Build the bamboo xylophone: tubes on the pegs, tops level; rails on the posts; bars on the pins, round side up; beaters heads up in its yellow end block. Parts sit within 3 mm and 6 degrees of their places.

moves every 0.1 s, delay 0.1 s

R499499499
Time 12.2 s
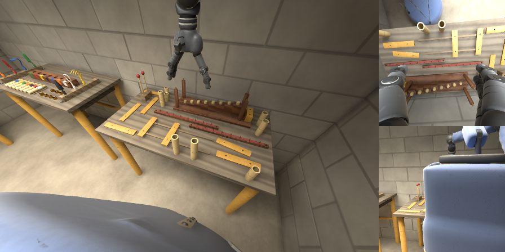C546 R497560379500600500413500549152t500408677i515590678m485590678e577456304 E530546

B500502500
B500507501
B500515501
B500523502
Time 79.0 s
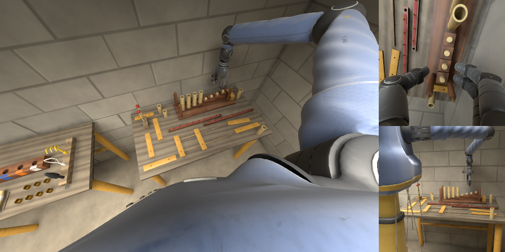C558 R560671453500600501456499590057t500459676i515539678m485539678e622542371 E484558

R553501511500503500500e515505491
R551506512500503499500e508504496
R549510514500503499500
R546513515500503499500
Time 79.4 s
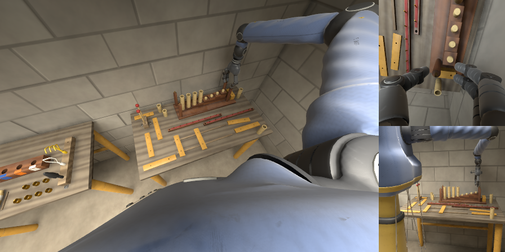C558 R583671458500600500460500592057t500459676i515539678m485539678e628542367 E484558

R546518515500503499500
R544518515501502500500e494517505
R542516515501502500500e490516506
R537512512501502499500e488514507
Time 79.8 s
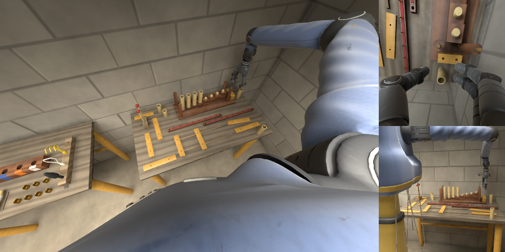C558 R603679465499600499464500593057t500459676i515539678m485539678e627548368 E484558

R532508510501502499500
R523505506
R514504503
R506504501
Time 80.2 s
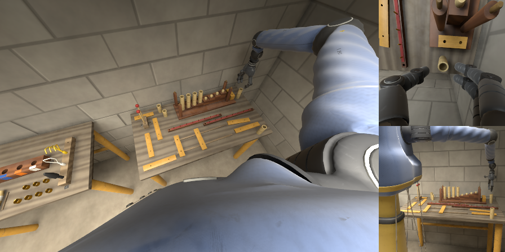C558 R615684470499600500466500594057t500459676i515539678m485539678e624551369 E484558

R501505499
R499504498
R499502498
hold
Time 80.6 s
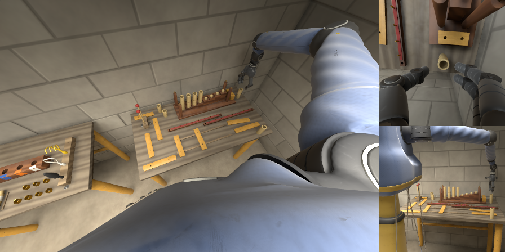C558 R616686470500600500466500594057t500459676i515539678m485539678e624553369 E484558

hold
hold
hold
R497508499t500504500i500496500m500496500
R496519499t500505500i500495500m500495500
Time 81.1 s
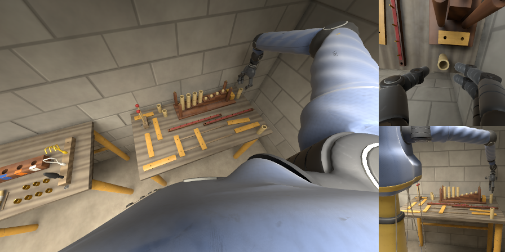C558 R616688470500600500466500594056t500460676i515539678m485539678e623554370 E484558

R496526498m500495500
R499526498i500498500m500498500
R500518498t500507499i500495499m500495499
R500509498t500503500i500498500m500498500
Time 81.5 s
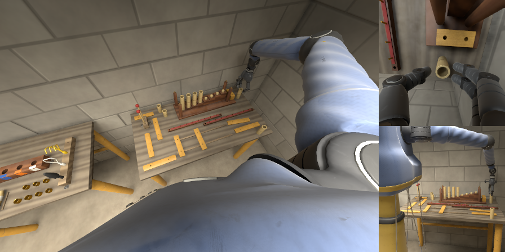C558 R615699470500600500466500594046t500465676i515534678m485534678e619561371 E484558

Rt500507499i500494499m500494499
Rt500497501i500501501m500501501
hold
hold
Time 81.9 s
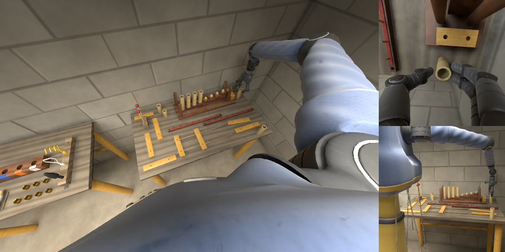C558 R615700470500600500466500594043t500467677i515532678m485532678e619561371 E484558

Rt500505500i500496500m500495500
Rt500506500i500494500
R499498498m500494500
Rt500505500i500495500m500494500
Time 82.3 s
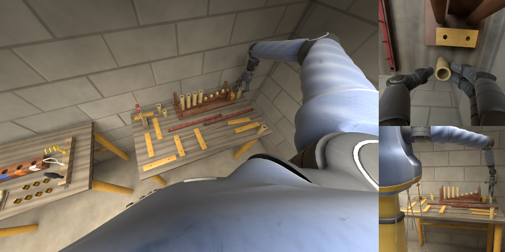C558 R615700470500600500466500594034t500471677i515528678m485528678e619561371 E484558

Rt500505500i500494500m500495500
R499498498t500506500m500494500
Rt500501500i500494500m500499500
Rt500504499i500497499m500497499
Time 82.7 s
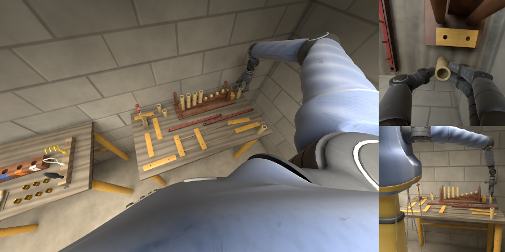C558 R615700470500600500466500594027t500474677i515524679m485524679e619561371 E484558

Rt500510496i500493497m500493497
Rt500516494i500490496m500489496
Ri500489496m500489496
Rm500488496
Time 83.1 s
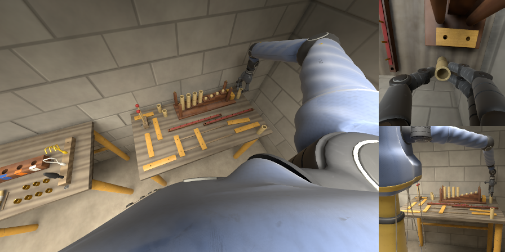C558 R615700470500600500466500594025t500476676i515523678m485523678e619562371 E484558

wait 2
Rt500515495
R499496498
R499490498e493498504
R499481498
R498470498
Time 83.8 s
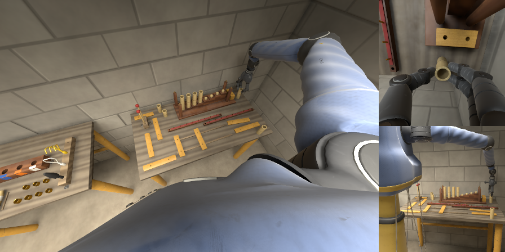C558 R615698470500600500466500594025t500476676i515523678m485523678e620558371 E484558

R496460497
R492452495
R486448495e504476498
R479448494e501474500
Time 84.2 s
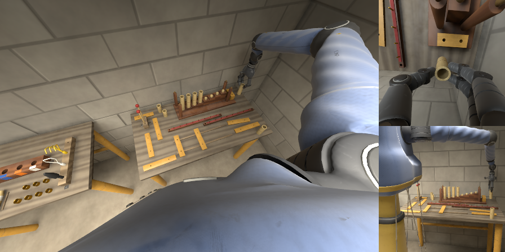C558 R612681469500600501466499594025t500476676i515523678m485523678e627547367 E484558

R472450493
R465454493
R460460494
R454468494
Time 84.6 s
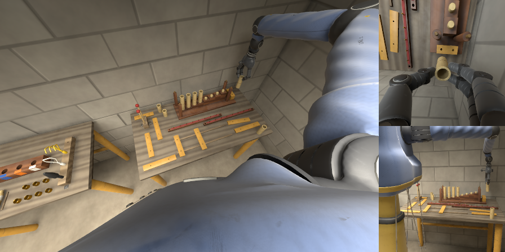C558 R600660467500600501466499594025t500476676i515523678m485523678e628537367 E484558

R450475494e483490510
R446483492e480493512
R445491490e480498512
R446501486e480503512
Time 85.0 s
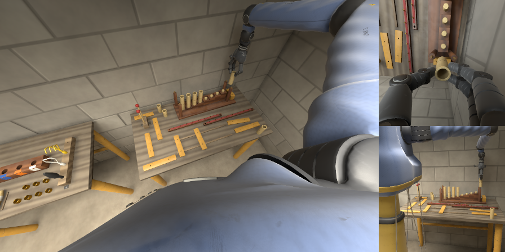C558 R579652465500600501466499594025t500476676i515523678m485523678e623533370 E484558

R446508483500500501500e482508511
R450514480e485511509
R452519479e483513510
R455523479e483517510
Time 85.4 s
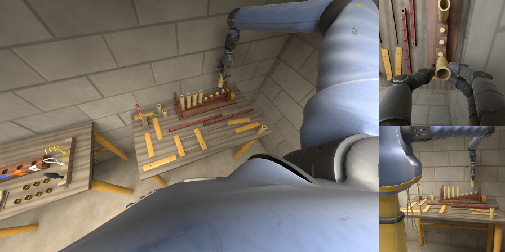C558 R557657458500600501466499594025t500476676i515523678m485523678e616536374 E484558

R458526480e482517510
R463526482
R469522485
R476516488
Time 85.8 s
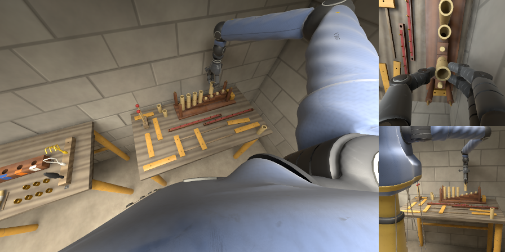C558 R540669451500600501466499594025t500476676i515523678m485523678e610542377 E484558

R484511492
R492507496
R497506498
R499503499500500501500
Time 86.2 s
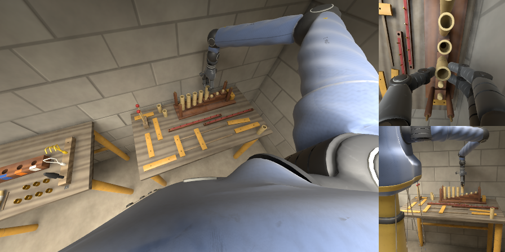C558 R535674448500600501466499594025t500476676i515523678m485523678e608545378 E484558

R499501499
hold
hold
R499498498
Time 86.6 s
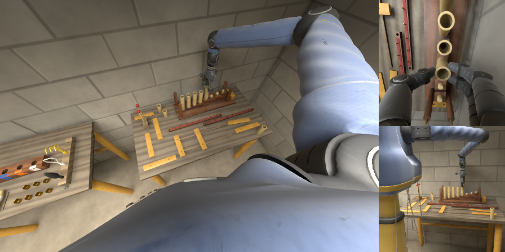C558 R534675448499600501466499594025t500476676i515523678m485523678e608546378 E484558

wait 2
R499500499
R499503500
R499505499
R499505498
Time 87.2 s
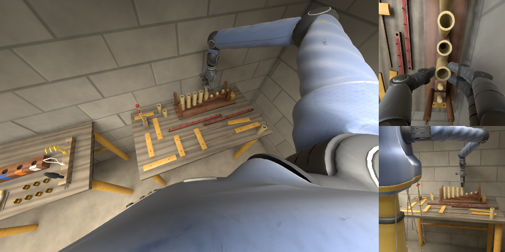C558 R534677448499600500466499594025t500476676i515523678m485523678e607547379 E484558

R500506498
R500508499e494505503
R499508499
R499506499
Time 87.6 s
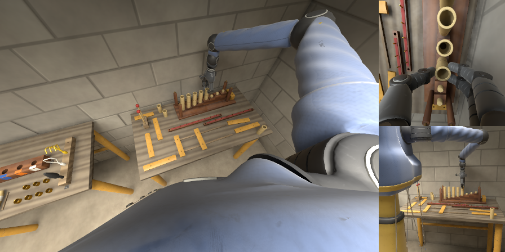C558 R534680448499600500466499594025t500476676i515523678m485523678e606548379 E484558

hold
R500500498
hold
hold
